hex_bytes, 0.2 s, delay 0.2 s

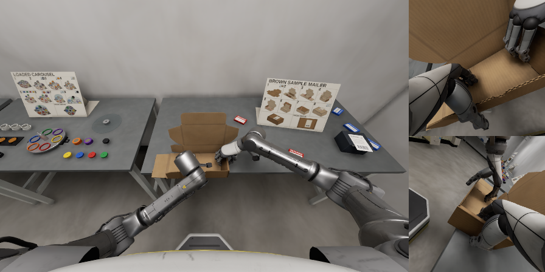R 117 693 395, 0 100 0, -100 0 2, 32, tips 16 33 135, 25 80 136, 6 81 136, -11 80 131. L -59 696 350, 4 99 -16, 16 -16 -97, 93, tips 10 5 134, 24 -104 135, 6 -105 134, -11 -107 132. Base. Head 0 50. Camera 722, 0 77 64, 100 0 0

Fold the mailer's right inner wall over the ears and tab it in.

7FE7F27E37B58007FCC278048137FF8008008008048167F78008057F480080080080080080010C8008008008027F28027FC7F2801800800800800800800800800
